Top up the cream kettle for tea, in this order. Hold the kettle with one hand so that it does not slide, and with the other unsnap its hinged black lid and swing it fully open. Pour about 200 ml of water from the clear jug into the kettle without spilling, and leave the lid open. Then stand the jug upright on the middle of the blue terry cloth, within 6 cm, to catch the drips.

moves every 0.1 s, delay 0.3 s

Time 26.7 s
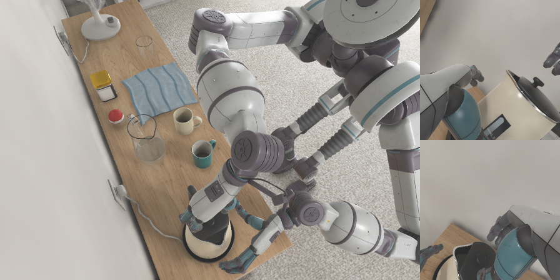C559 R497676298500600500411500455060t521517653i530598655m506598654e497635423 L510717297409534524526500597119t521538635i530346636m506346637e671740290

R500507500i500495500m500495500 L492503502t500495505m500505504
R500512499t500505500i500495500 L486505503i500505504m500506504
R500515499t500504500i500495500m500495500 L483506503t500497502i500506504m500506504
R500516499t500504500i500495500m500496500 L482506503i500505504m500505504
R500516499i500495500m500496500 L484505504t500499501i500504504m500504504e483507502
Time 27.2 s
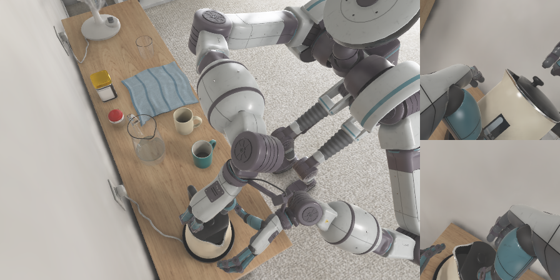C559 R497677298500600500411500455054t522521653i530595655m506595654e497636423 L508717298409534524526500597119t521535639i530349639m506349641e669741290

R500514499t500503500i500495500m500496500 L488504502t500499500i500504503m500504503e488504501
R500512499t500504500i500495500m500496500 L492503501t500498501i500505504m500505504e492503502
R500508499i500495500m500496500 L496501501t500496502i500506504m500505503e496502502
Rt500504500i500495500m500496500 Lt500495503i500505503m500505503e498501500
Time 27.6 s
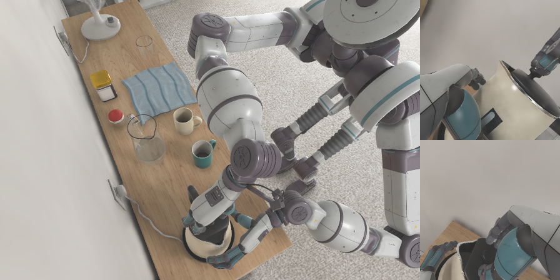C559 R497683298500600500411500455044t522525653i530589655m506590654e496639423 L501719299409534524526500597119t522532641i530355644m506355645e661745292

Rt499504500i500495500m500496500 L500500500t500495503i500506504m500505503
Rt499504500i500495500m500496500 Lt500495503i500506503m500505503
Rt500504500i500495500m500496500 Li500505503m500505503
Rt500504500i500495500m500496500 Lt500497502i500507503m500505503
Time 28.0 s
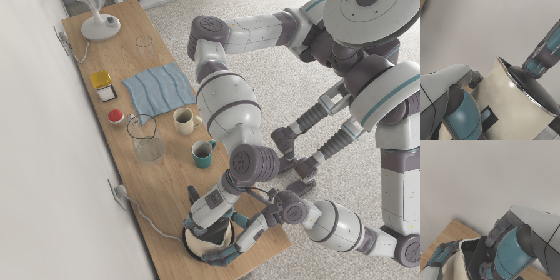C559 R497687297500600500411500455035t522529653i530583655m506585654e495640423 L499720299409534524525500597119t522528643i530361648m506361649e659746292

Rt500504500i500495500m500496500 Lt500496502m500505502
Rt500504500i500499500m500496500 Lt500501500i500505503m500505502
Rt500505500m500496500 Lt500499500i501500500m500501500
Rt500505500m500496500 Lt500493502i500504501m500502500
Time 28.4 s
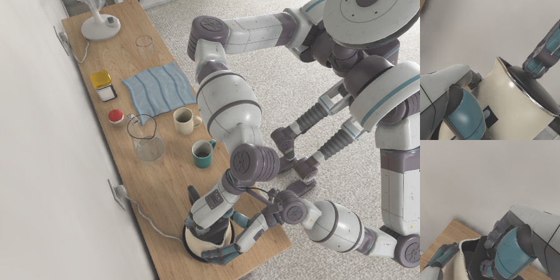C559 R497687297500600500411500455025t521533653i530577655m506580654e495640423 L499720299409534524525500597119t521523646i529367652m506367653e659746292

Rt500505500m500500501 Lt500485505i500510503m500503500
Rt500501500i500497500m500499500 Lt500481506i499513504m500505501
Rt501507498i500493498m500497498 Lt500482505m500505501
Rt501513496i500489497m500494497 Li500512503
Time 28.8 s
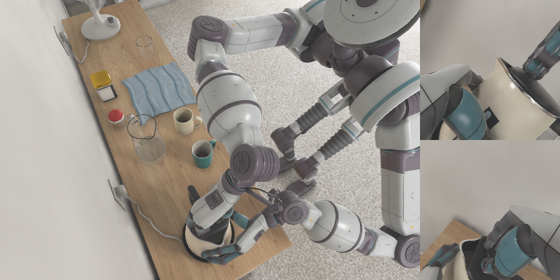C559 R497687297500600500411500455018t521538653i530576655m506576655e495640423 L499720299409534524525500597119t522524646i530367652m506370654e659746292

Rt501511496i500492497 Li500512503
Rt501511497i500492498m500494498
hold
hold
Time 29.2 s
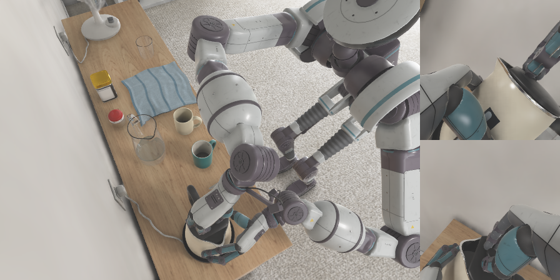C559 R497687297500600500411500455015t521540653i530574655m506576654e495640423 L499720299409534524526500597119t522521648i530367652m506370654e659746292

R500499501499499499500
R499497502497500498500
R498495503494500497500
R498494504491500496500 Lt499484503
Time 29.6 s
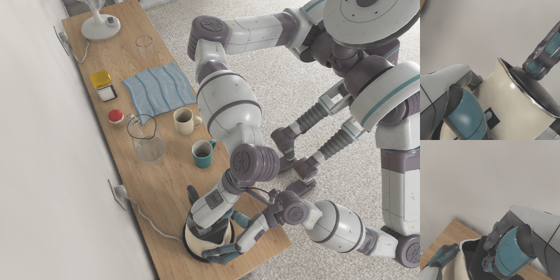C559 R497687297500600500411500455013t521540653i530573655m505576654e495640423 L499720299409534524526500597119t522521648i530367652m506370654e660746292

R497492506488500494500
R496491508486500492500t502512497m501494498
R495490510484500491500t502514496i499492497m501493498
R494490511482500490500t502515495i499491496m501493497
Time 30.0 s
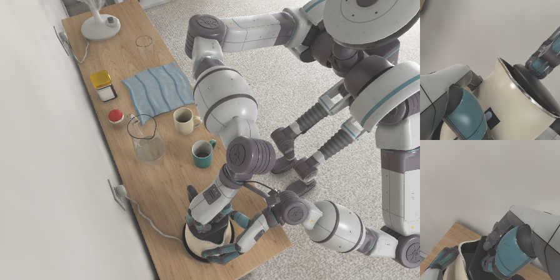C559 R497685298504600492411499454013t521541653i530573655m505576654e492642427 L499720299409534524526500597119t522521648i530367652m506370654e659746292

R494491512481500490500t502516495i499490496m501492497
R493492513482500490500
R493493513482500490500
R493495513482500490500 Lt498485503i499514504m500506501
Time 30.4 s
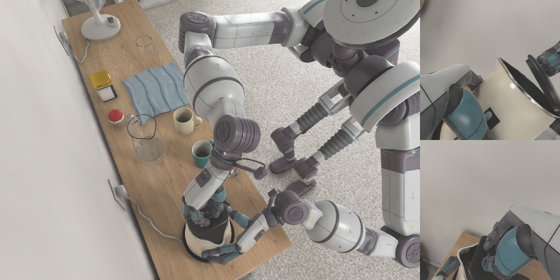C559 R496680301515594470411500454013t521541653i530573654m505576654e485649441 L499720299409534524526500597119t522521648i530367652m506370654e659746292

R493496514482500490500
R493497514482500490500
R493499514481500490500
R493500514481500490500
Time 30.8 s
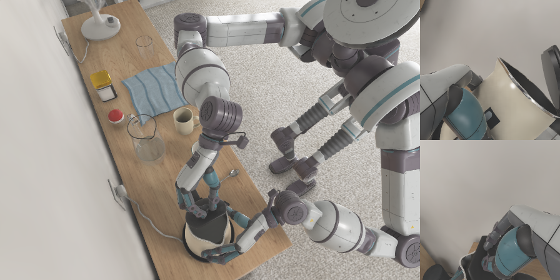C559 R493676305527580447411499454013t521541653i530572654m506575654e479661457 L499720299409534524526500597119t522521648i530367652m506370654e659746292

R493501514482500490500
R493503514482500490500
R493504513482500490500
R493505513482500490500
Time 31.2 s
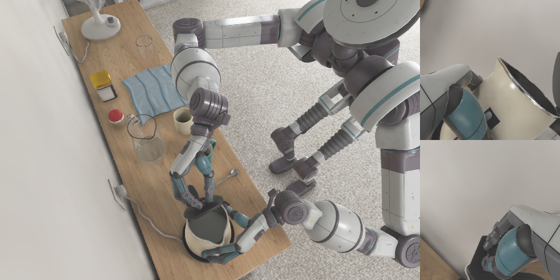C559 R491673310536559428411499454013t522541653i530573654m506575654e477677471 L499720299409534524526500597119t522521648i530367652m506371654e659746292

R494506512484500491500e509540519 L499501500
R495506510486500492500e509536515
R497506507488499493500
R497506505490499494500
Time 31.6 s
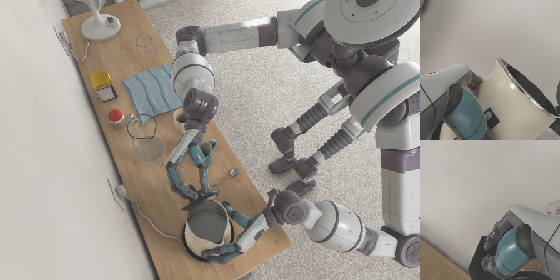C559 R488673316543534416411499455013t522541653i530573654m506575654e479694481 L499720299409534525526500597119t522521648i530367652m506371654e659746292

R498505504493500496500
R499505502495500497500
R499504501 Lt498486503
hold
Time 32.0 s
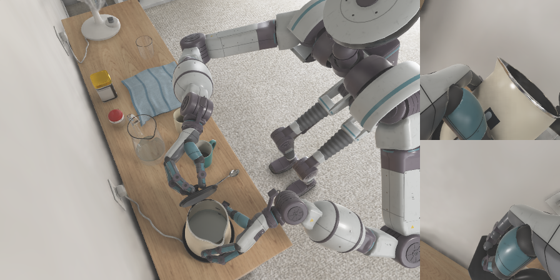C559 R486673320546514412411500454013t522541653i530573654m506575654e482707487 L499720299409534525526500597119t522521648i530367652m506371654e659746292

hold
R500504500500500499500
hold
hold
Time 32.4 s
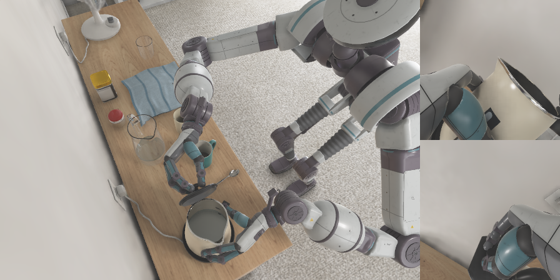C559 R486673320546509412411499454013t522541653i530573654m506575654e484711487 L499720300409534524526500597119t522522648i530368653m506371654e659746292

R499501500500500500500 L499501500500500500500
hold
hold
hold
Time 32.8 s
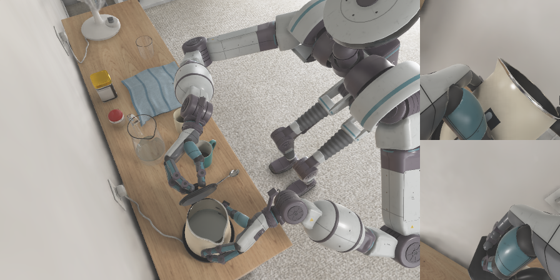C559 R486673320545509411411499454013t522541653i530573654m506575654e484711487 L499720300409534524526500597119t522522648i530368653m506371655e659746292

R500500500500500500500 L500500500500500500500
hold
hold
hold
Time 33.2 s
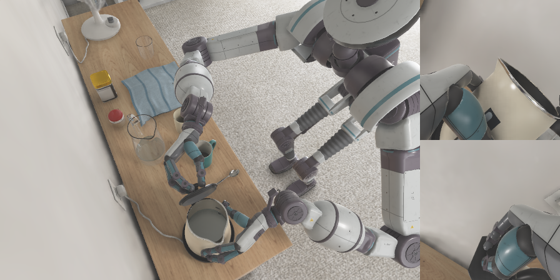C559 R486673320545510411411499454013t522541653i530573654m506575654e484711487 L499720300409534525526500597119t522522648i530368653m506371655e659746292

Rt501515496m500494498 Lt498487503i500510503m501504500
Rt501507498i500495499m500497499 Lt499494502i500506502m500502500
Rt501500500i500501500m501500500 Lt500501500i500499500m499500500
Rt500499500m500501500 Lm500499500
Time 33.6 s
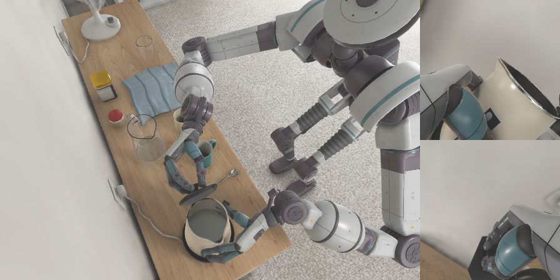C559 R486673320545510411411498454013t522541653i530573654m506575654e484711487 L499720300409534525526500596119t522522648i530368653m506371655e659746292

Rm500501500 Lt500500499i500498499
Rt500499500i500501500m500501500 Lt500501499i500498499m500498500
Rt500499500i500501500m500502500 Li500497498m500498499
Rt500495500i500506500m500506500 Lt500504497i500492496m500494497
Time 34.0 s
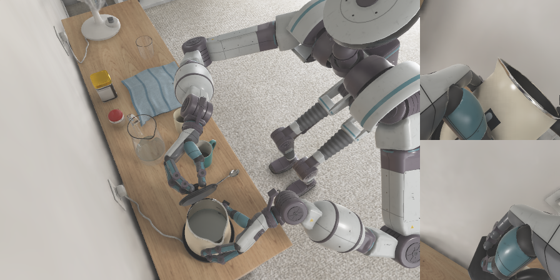C559 R486673320545510411411498454016t522539653i530574655m506576654e484711487 L499720300409534525526500596119t522524648i530368653m506371654e659746292

Rt500491500i499512499m500511500 Lt499506495i500486491m500489493
Rt500489500i499514499m500512500 Lt500507495i501480486m500487492
Rt500488500i500513500m500511500 Lt496508494i501486487m500488491
Lt500508492i500490491m500488491
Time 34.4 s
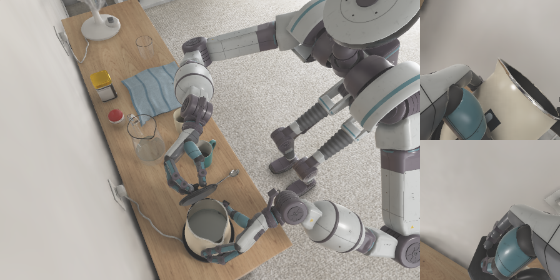C559 R486673320545510411411499454020t522537653i530577655m506579654e484711487 L499720299409534525526500597119t522526646i529368652m506368653e659746292

Lt501509491i500493493m500488490
Lt502507492i500491492m500489490
Lt501505494m500491491
Lt500503497
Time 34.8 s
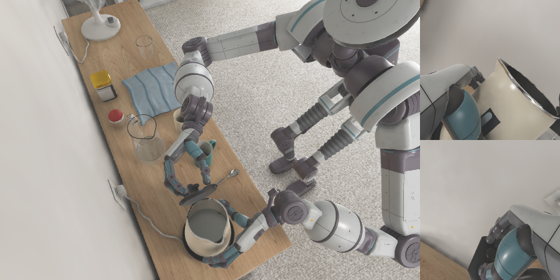C559 R486673320545510411411499454047t522525653i530592654m505592654e484711487 L499720300409534525526500597119t519536639i530349639m506353643e659746292

Lm500497498
R499501502 L502500499
R497502504500500498500 L505498498
R494502510 L512495496
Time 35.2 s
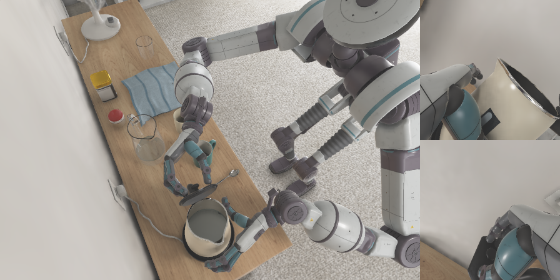C559 R486673320545510411411499454050t522523653i530593654m505593654e484711487 L499720300409534525526500596119t521543631i530341631m506341632e659746292

R490499517499500499500 L520491494
R484497526498500499500 L528486492
R478495532498500498500 L534483490e538469488
R472493536496500497500 L536480489500502500500e544458485
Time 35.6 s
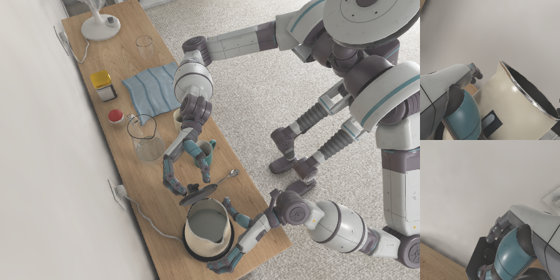C559 R485674322545509411411500454050t522523653i530593654m505593654e484711489 L501719299409534525526500596119t521544630i530340631m506340632e662745291

R469492538495499496500 L535476488501505501500
R468493538495499495500e503472541 L533474487501508501500e548451491
R468492536495500495500e503467538 L529472487501510502500e543463500
R472493532495500496500 L526473487502511503500e535477506
